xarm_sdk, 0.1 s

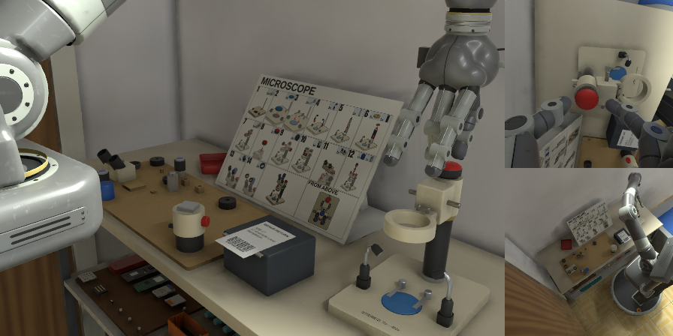R 586 -358 239, 0 0 -100, -100 2 0, 50, tips 0 -38 175, 30 124 157, 0 35 178, -30 124 157. Base. Camera -163 -633 473, 70 63 -34, 67 -74 1
arm.set_servo_cartesian([585.7, -358.4, 239.2, -179.9, -0.1, -90.9])
arm.set_gripper_position(277)
arm.move_thumb(0.0, -37.5, 175.5)
arm.move_index(30.3, 124.4, 156.7)
arm.move_middle(0.0, 35.3, 178.0)
arm.move_ring(-30.3, 124.5, 156.8)
base.move(0.0, 0.0, 0.0)

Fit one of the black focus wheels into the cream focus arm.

arm.set_servo_cartesian([585.0, -328.0, 252.0, -179.9, -0.1, -85.9])
arm.set_gripper_position(275)
arm.move_thumb(0.0, -37.3, 175.5)
arm.move_index(30.3, 123.9, 157.3)
arm.move_middle(0.0, 35.7, 177.9)
arm.move_ring(-30.3, 124.4, 156.9)
